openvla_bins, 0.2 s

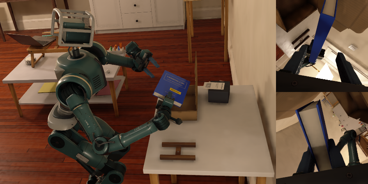R 154 23 1725, 23 -54 81, -31 75 58, 26. L 88 -113 1848, 59 65 -49, 36 -75 -55, 59. Base. Camera 1068, -12 -86 -50

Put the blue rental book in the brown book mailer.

143 120 137 129 107 122 27 128 138 116 126 125 122 137 128 128 128
